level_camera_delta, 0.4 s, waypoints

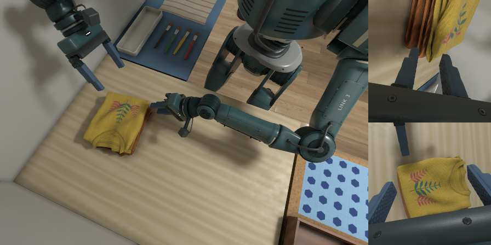R -199 425 317, 40 83 -40, -27 -31 -91, 100. L -90 606 302, -82 52 23, -50 -85 13, 30. Base. Camera 684, 1 93 38, 100 -1 0

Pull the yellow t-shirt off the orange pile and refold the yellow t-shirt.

L457487355498503493500 B500500500
